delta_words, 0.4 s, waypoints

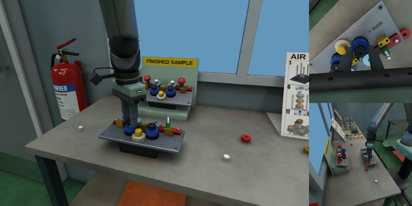R -76 251 458, 0 100 0, -63 0 78, 31. Base. Camera 345, 0 39 92, 100 1 0

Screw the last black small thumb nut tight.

R right 1 ccw 1 close 15 B500500500
